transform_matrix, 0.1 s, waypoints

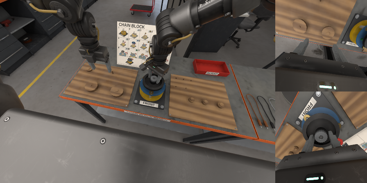R 484 -11 147, 0 0 -100, 56 83 0, 49. L 442 270 214, 0 0 -100, -3 -100 -1, 80. Base. Camera 118 13 587, 51 10 -86, 19 -98 0
right matrix: -0.830 0.558 0.001 0.484 0.558 0.830 -0.001 -0.011 -0.001 -0.001 -1.000 0.147; gripper: 0.049
left matrix: 1.000 -0.027 0.004 0.442 -0.027 -1.000 0.005 0.270 0.003 -0.005 -1.000 0.214; gripper: 0.080
base: 0.000 0.000 0.000

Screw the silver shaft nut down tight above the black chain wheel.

right matrix: -1.000 -0.010 0.000 0.483 -0.010 1.000 -0.001 -0.011 0.000 -0.001 -1.000 0.147; gripper: 0.034
left matrix: 1.000 -0.026 -0.005 0.441 -0.026 -1.000 0.001 0.271 -0.005 -0.001 -1.000 0.214
